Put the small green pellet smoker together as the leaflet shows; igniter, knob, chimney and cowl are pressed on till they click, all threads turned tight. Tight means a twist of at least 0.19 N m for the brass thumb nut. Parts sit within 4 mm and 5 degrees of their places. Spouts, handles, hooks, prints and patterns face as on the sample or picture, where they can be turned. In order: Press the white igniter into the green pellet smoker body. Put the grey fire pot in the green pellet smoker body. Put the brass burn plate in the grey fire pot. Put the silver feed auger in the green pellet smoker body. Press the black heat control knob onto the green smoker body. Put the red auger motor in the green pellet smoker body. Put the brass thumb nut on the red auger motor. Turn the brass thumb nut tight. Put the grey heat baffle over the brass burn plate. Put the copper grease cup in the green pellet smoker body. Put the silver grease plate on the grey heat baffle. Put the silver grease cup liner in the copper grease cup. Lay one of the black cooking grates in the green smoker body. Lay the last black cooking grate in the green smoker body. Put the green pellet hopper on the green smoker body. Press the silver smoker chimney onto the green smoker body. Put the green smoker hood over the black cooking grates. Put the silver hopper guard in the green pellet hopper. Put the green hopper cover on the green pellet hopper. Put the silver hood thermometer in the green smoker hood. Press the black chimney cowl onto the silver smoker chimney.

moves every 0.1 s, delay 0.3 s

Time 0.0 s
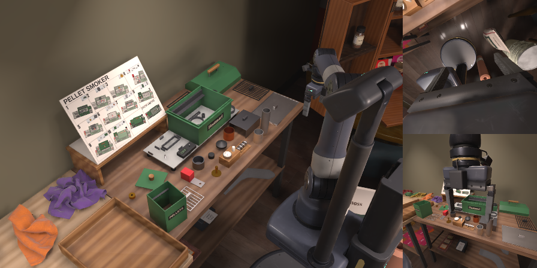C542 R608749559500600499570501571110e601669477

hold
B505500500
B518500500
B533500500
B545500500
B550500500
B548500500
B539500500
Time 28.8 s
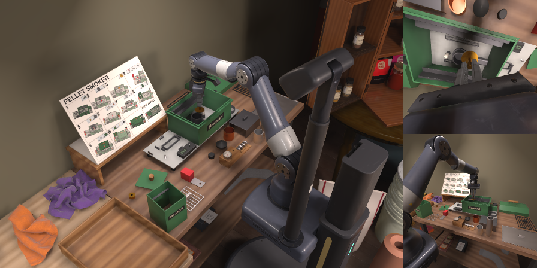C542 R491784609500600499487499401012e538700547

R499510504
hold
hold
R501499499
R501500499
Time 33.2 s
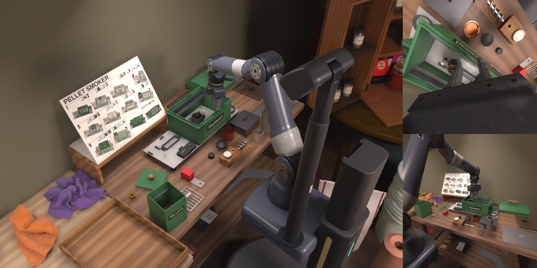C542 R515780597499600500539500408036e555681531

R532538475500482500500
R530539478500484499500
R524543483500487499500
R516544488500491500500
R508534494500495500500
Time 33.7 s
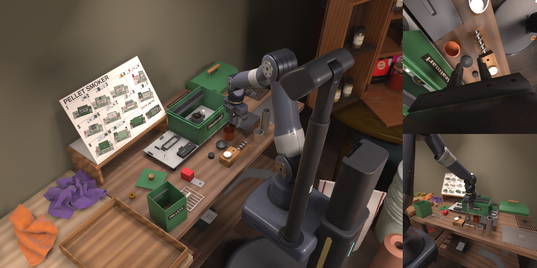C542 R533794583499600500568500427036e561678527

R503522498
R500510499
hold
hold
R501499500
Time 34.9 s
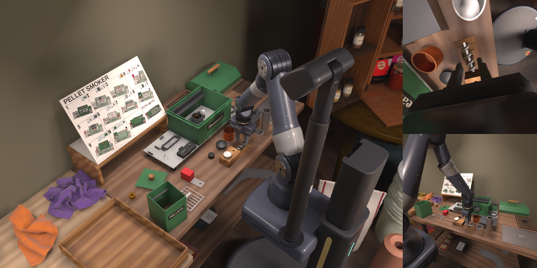C542 R540816577500600500578500437036e558684538

R501509499
R501505499
hold
hold
R500499500500500500464
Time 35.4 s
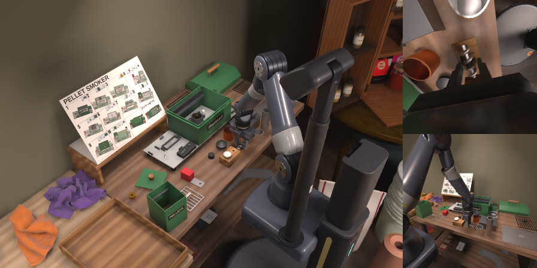C542 R540822577500600499577500437036e556688542

hold
hold
hold
hold
hold
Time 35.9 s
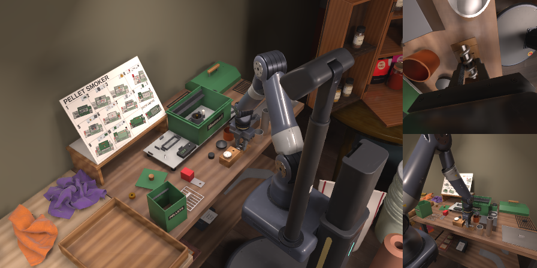C542 R540822577500600499577500437026e556688542

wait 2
R501492499
R500483499
R499467500
R495454500
R485451499
R474454499
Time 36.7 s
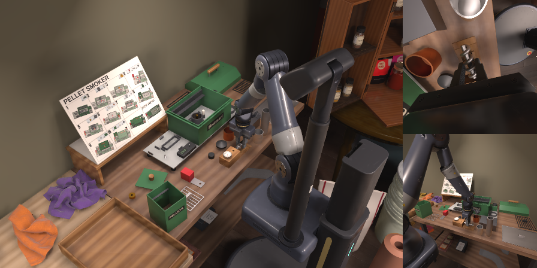C542 R540815577500600499577500437025e558683537

R466457500
R463459500500499500500
R463461500
R462463500
R457471501
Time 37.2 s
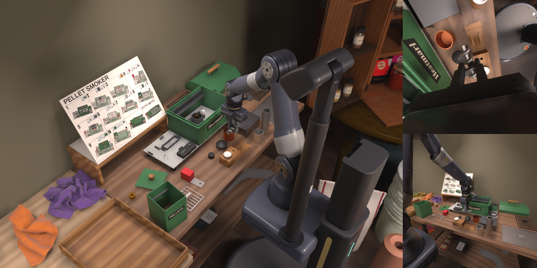C542 R525790577501600500578499437025e559676523

R453481501
R449490501500499501500
R448497500
R446500500
R446500500
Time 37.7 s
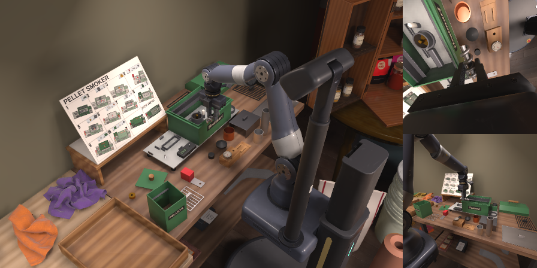C542 R501777578501600500578499438025e551678522

R447499501500499500500
R447501501
R451510500
R456521500
R471535500
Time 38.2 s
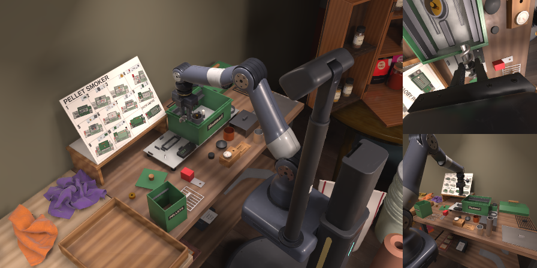C542 R471777579501600499579499439025e533690528

R486546501500500501500
R496551501
R500548500
R502536500
R502524499
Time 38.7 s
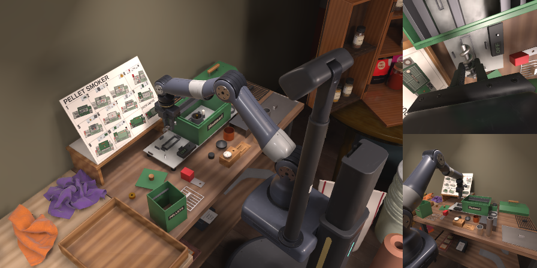C542 R457798579501600499579499439025e519705534

R502510500
R501502500
hold
hold
hold
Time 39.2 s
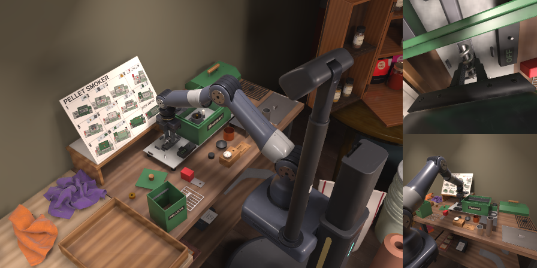C542 R457810579501600499579499439025e517709535

hold
R502498500
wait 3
R501501500
R501504500
R501506500
R502506500
R502506500
R501505500
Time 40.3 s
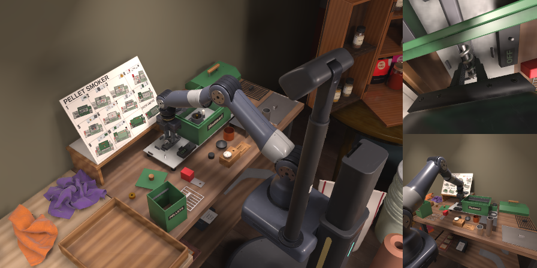C542 R457811579501600499579499439025e517710536

hold
hold
R501500500500500500510
R501500500500500500508
hold
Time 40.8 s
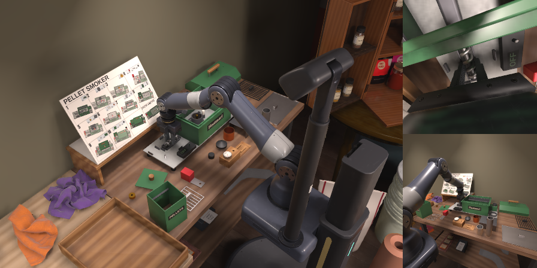C542 R457814579501600499579499439025e516711536

hold
hold
hold
R501492500
R502481499500499500500
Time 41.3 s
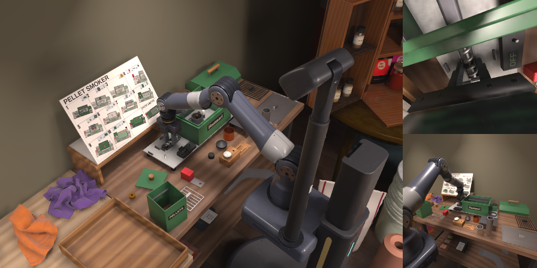C542 R457814579501600499579499439033e516711536

R506465498500496500500
R511452497500491500509
R520448495500483500500
R529452493500474500500
R536457491500468500500
R539463490500465500500
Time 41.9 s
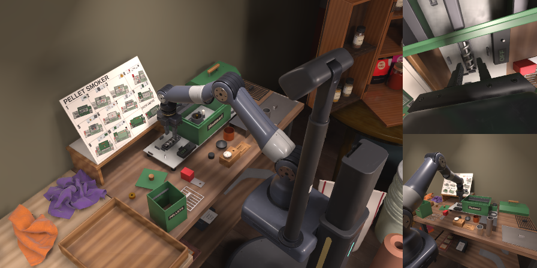C542 R459801579501600499583499444038e520704533

R542476488500462500500
R544490488500459499500
R544502488500459499500
R544511488500458499500
R541524490500462499500
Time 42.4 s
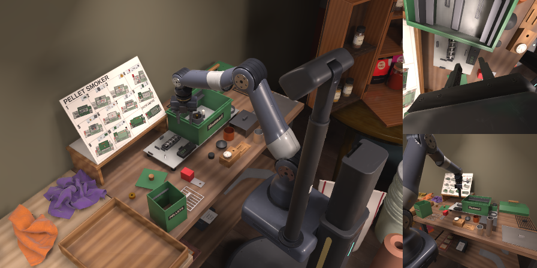C542 R480779573500600500600500509042e541683523

R537537491500465499500
R527545493500474500500
R519550495500482500500
R510552497500490500500
R503550499
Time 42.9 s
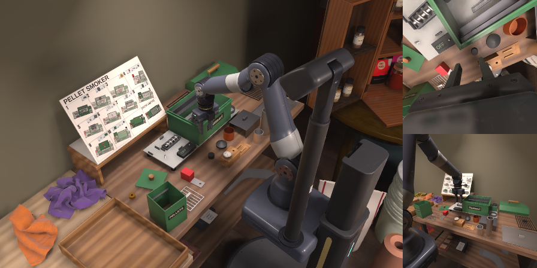C542 R500789567500600500573500568042e548679520

R501539500
R500522500
R501509500
hold
R501499500
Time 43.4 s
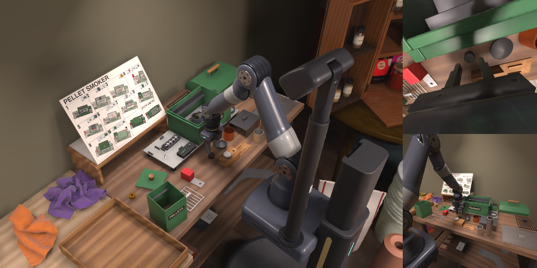C542 R505815566500600500560500580042e540687531

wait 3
R500503500
R499507500
R499512500
R500514500
R501512500
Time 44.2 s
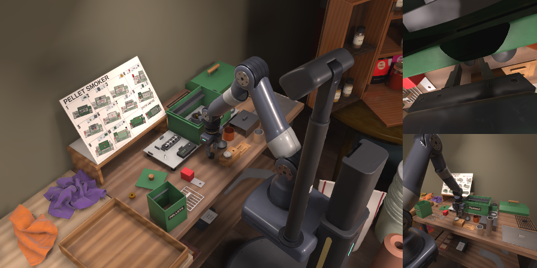C542 R505818566500600500561500579042e538689532

R501507500
R501503499
hold
hold
R500499500499500500460
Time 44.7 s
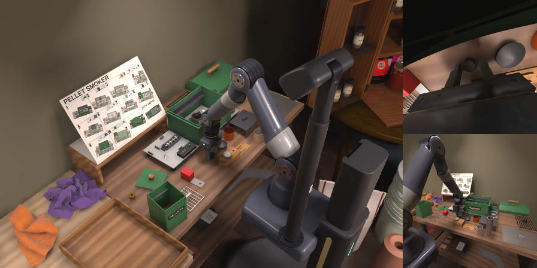C542 R505825566500600500561500579042e535693535

R500499500499500500460
R501500500500500500462
hold
hold
hold
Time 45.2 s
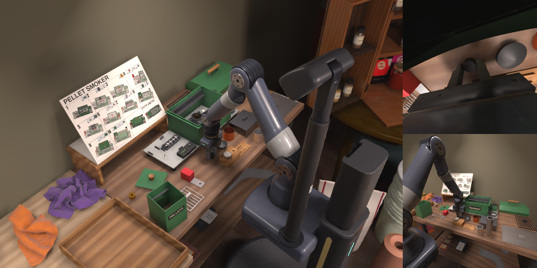C542 R505825566500600499561501579029e535693535

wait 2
R501492500
R501481500
R501464500
R501451499
R498444500500496500500
R494443501500489500500
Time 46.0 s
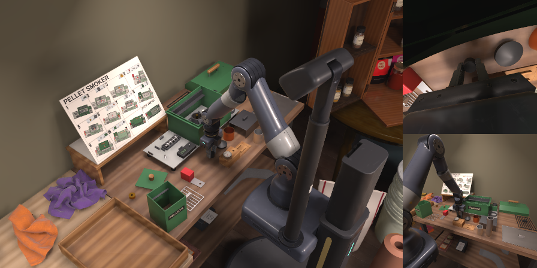C542 R505819566500600499561500579028e539688531

R489444502500478500500
R484449502500468500500
R479460503500461499500
R478475504500459499500
R477487504500458500500
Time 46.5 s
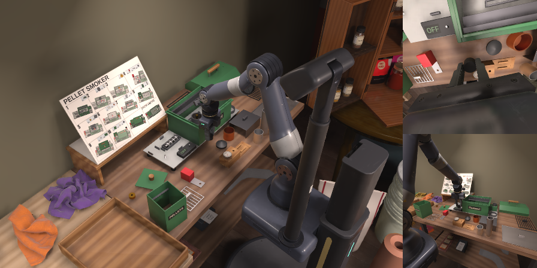C542 R501789567500600500540500592028e550678519

R478497504500459500500
R477501504500459500500
R477505503500459500500
R480519503500462501500
R483535503500468501500
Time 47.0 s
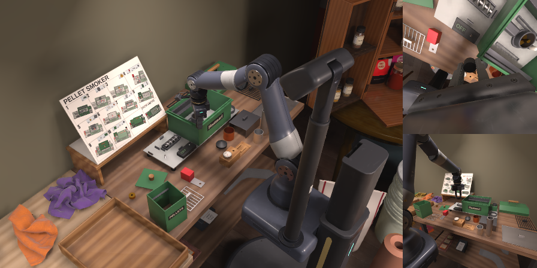C542 R490780569501600500472501596028e546680520

R490547502500480500500
R496550501500492500500
R500540500
R501525500
R502511500
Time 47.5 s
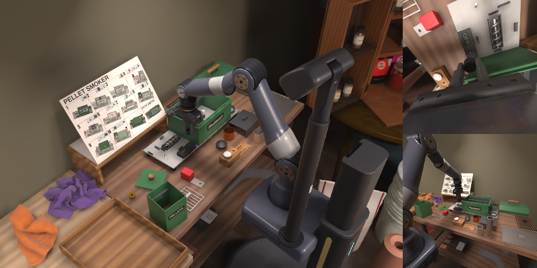C542 R480797570501600499421502561028e533690528

hold
hold
hold
R500502499
R500505499
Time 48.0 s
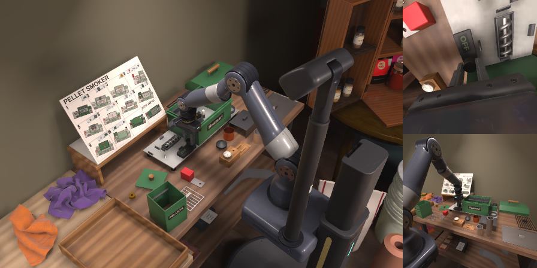C542 R480806570501600499421501561028e530693530

R500506499
R501506500
R501503500
hold
hold
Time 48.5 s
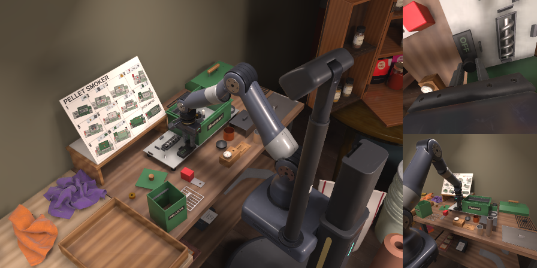C542 R480809570501600499421501561028e529694530

R501504500
R501508500
R501510500
R501511500
R501514500
R501517500
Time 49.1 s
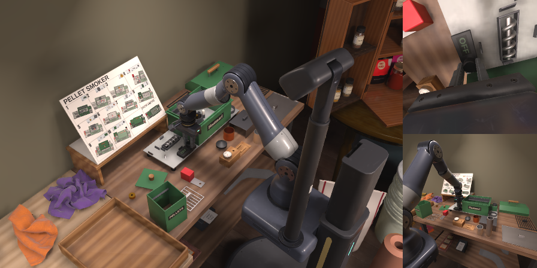C542 R480811570501600499421501561028e528695531

R501518499
R501515499
R501514500500500500500
hold
hold
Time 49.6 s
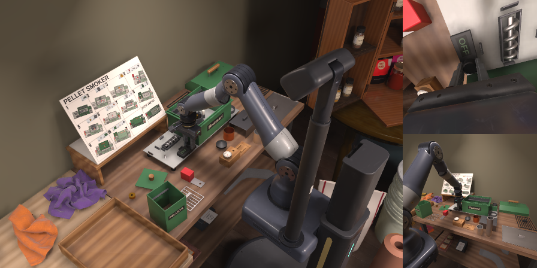C542 R480813570500600500421501561028e528696532

R501510500
R501505499
R501501499
R501497499
R501496500
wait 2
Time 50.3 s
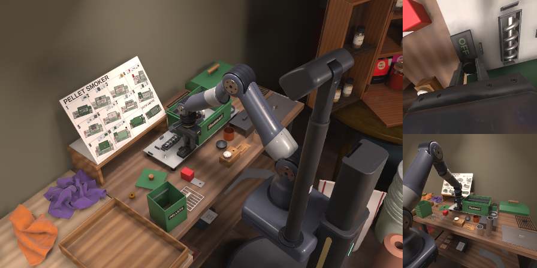C542 R480813570501600500421501561028e528695531

R501496500500500500510
R501496499500500500509
hold
hold
hold
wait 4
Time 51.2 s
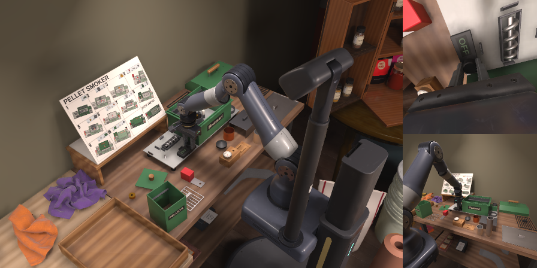C542 R480812570500600500421501561037e528695531

R501500500
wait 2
R501493500
R501485499
R501479497500503500500
R501479493500508500511
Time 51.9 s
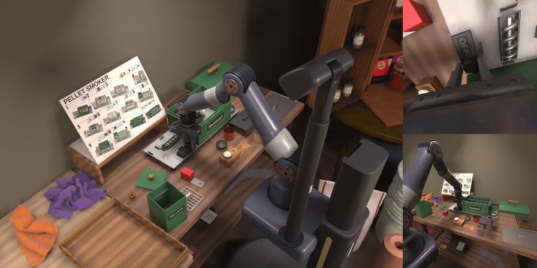C542 R480812570501600499421501561037e528695531

R501486484500518500500
R500494475500528500500
R500499470500534501500
R500500469500536501500
R500501469500537500500
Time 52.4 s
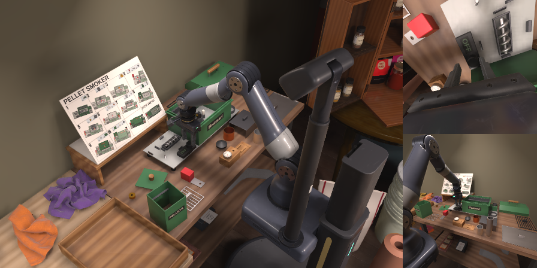C542 R480803565501600499435501576048e532689525

R500504468500537500500
R500509468500537500500
R500513468499537500500
R500514469499537500500
R500513471500534501500
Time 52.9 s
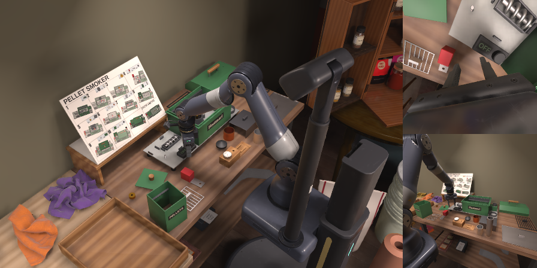C542 R479804548501600500497500600048e531686517

R500509479500525501500
R500505487499516500500
R500502494499508500500
R501500498
hold
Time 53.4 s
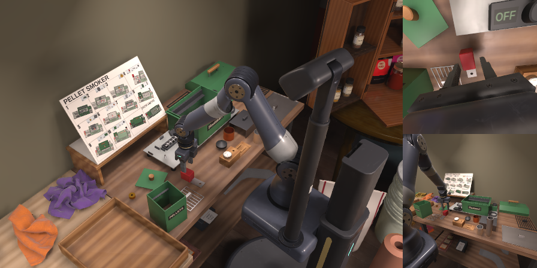C542 R478811534501600500552500586048e528687512

hold
R501504502
R501509502500499500500
R501515501
R501518501
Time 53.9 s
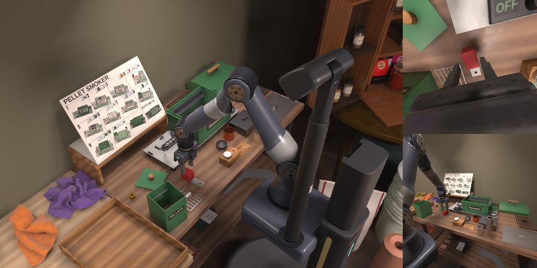C542 R478812533501600499555500583048e528687512

R501517500
R501512500
hold
R501501500
hold
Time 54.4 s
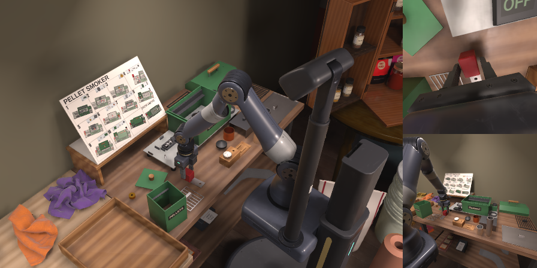C542 R479820533501600499555500584048e523692515

R501499500500500500460
R501499500500500500460
R501499500500500500460
R501500500500500500462
hold
hold
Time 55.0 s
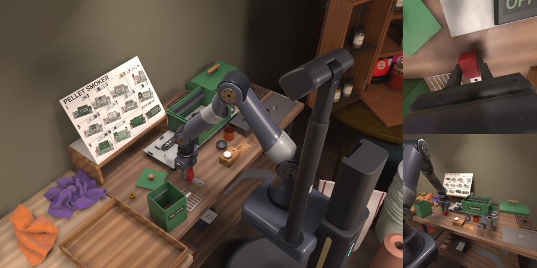C542 R479821533501600499555500584036e522692515

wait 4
R501493500
R500484501
R495470505
R489459511500501501500
R479461519500502501500
R471470526500502500500
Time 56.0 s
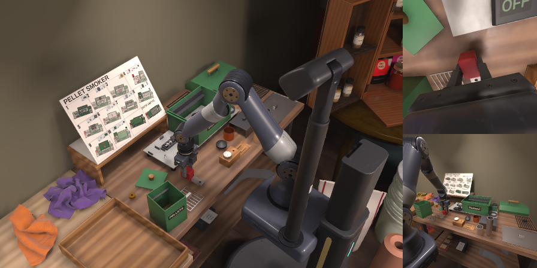C542 R477814534501600500555500584035e526689513

R465483531500502500500
R463494532500502500500
R461498533500502500500
R462499533501502500500
R462500534501502501500
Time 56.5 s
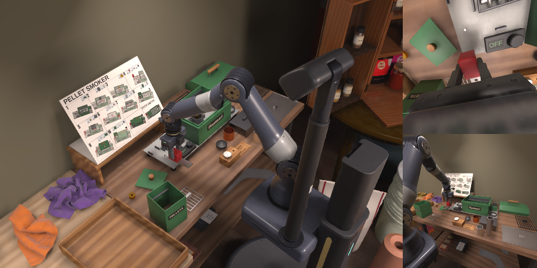C542 R463801547501600499557500582035e525690516

R463501532500502501500
R473503524500502501500
R484506514
R493503506
hold
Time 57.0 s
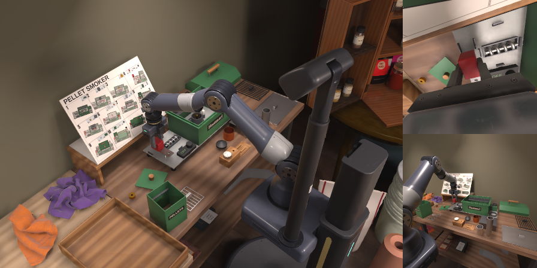C542 R442803565501600499561500579035e510712528

hold
hold
R501501500
R501504499
R501506499
R501505499
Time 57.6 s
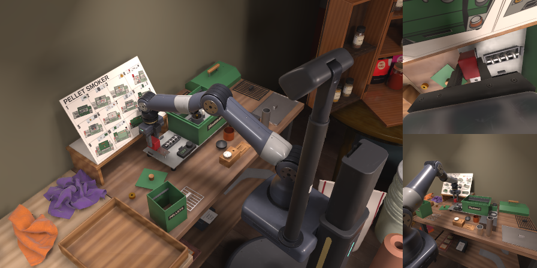C542 R440805567501600499561500579035e509715529

R501502500
hold
hold
R502498500
hold
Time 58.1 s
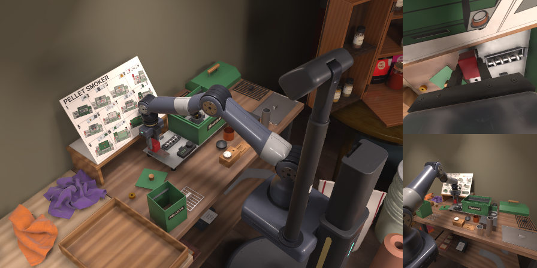C542 R440808567501600499561500579035e508716529

hold
R501501500
R501504500
R501506500
R501506500
R501505500
R502503500
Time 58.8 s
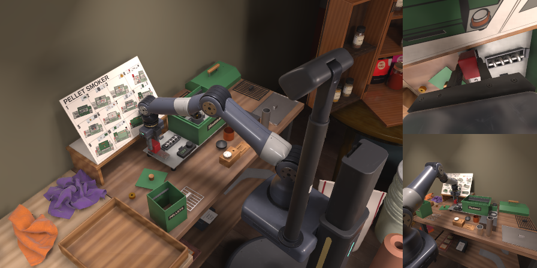C542 R440810567501600499561500579035e508717529

hold
R501499500
hold
hold
R501499500500500500510
